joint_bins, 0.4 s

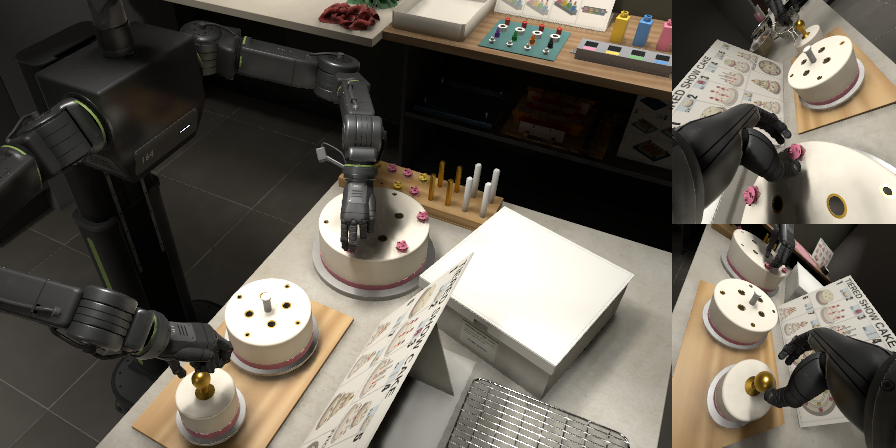R joints 118 77 -122 92 122 -58 -48, 501 -383 1058, 0 0 -100, 61 79 0, 44, tips 13 11 104, 20 67 105, 5 68 105, -8 34 56, -18 32 50. L joints 77 26 -74 86 84 -62 -12, 560 -3 1030, 0 0 -100, -38 93 0, 32, tips 12 -17 104, 20 -62 106, 6 -61 105, -8 -34 55, -18 -33 50. Torso joints 768. Base. Camera 949 -733 1811, -37 64 -67, 88 48 -2

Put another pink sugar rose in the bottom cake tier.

128 128 128 128 128 128 128 138 128 128 128 128 128 128 128 128 128 128 128 128 128 128 128 124 171 140 157 145 119 113 101 128 128 128 128 128 128 128 128 128 128 128 128 128 128 128 129 128 128 128
